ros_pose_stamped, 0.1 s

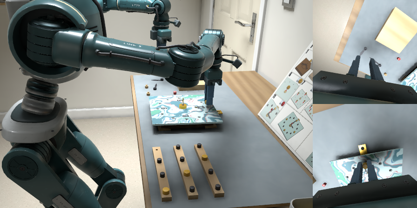R 495 8 66, 1 0 -100, 1 -100 0, 14. L 374 371 121, 0 0 -100, 27 -96 0, 28. Base. Camera 218 -958 498, 9 91 -41, 99 -10 0
right_pose: {position: {x: 0.4946, y: 0.0077, z: 0.0662}, orientation: {x: -1.000, y: -0.006, z: -0.003, w: 0.001}}
right_gripper: {position: 0.0144}
left_pose: {position: {x: 0.3738, y: 0.3711, z: 0.1212}, orientation: {x: -0.991, y: -0.137, z: 0.000, w: 0.001}}
left_gripper: {position: 0.0277}
base: {forward: 0.0000, left: 0.0000, turn_left: 0.000}

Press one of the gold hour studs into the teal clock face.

right_pose: {position: {x: 0.4951, y: 0.0072, z: 0.0655}, orientation: {x: -1.000, y: -0.006, z: -0.003, w: 0.001}}
right_gripper: {position: 0.0096}
left_pose: {position: {x: 0.3738, y: 0.3712, z: 0.1211}, orientation: {x: -0.991, y: -0.137, z: 0.000, w: 0.001}}
base: {forward: 0.0001, left: -0.0001, turn_left: 0.000}
